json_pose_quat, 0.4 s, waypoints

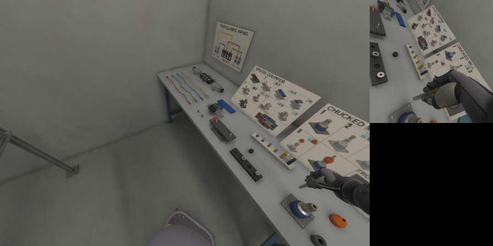R 459 -268 189, 0 1 -100, 99 -10 0, 3, tips 13 30 105, 20 45 105, 6 48 106, -9 34 53. Base. Camera 117 39 655, 56 35 -75, 53 -85 0
{"arm": {"position": [0.459, -0.268, 0.189], "rotation": [0.005, -0.742, -0.670, -0.004], "gripper": 0.003, "thumb": [0.013, 0.030, 0.105], "index": [0.020, 0.045, 0.105], "middle": [0.006, 0.048, 0.106], "ring": [-0.009, 0.034, 0.053]}, "base": [0.000, 0.000, 0.000]}

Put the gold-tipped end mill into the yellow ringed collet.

{"arm": {"position": [0.433, -0.331, 0.171], "rotation": [0.000, -0.840, -0.543, 0.001], "gripper": 0.000, "thumb": [0.013, 0.033, 0.104], "middle": [0.005, 0.045, 0.105]}}
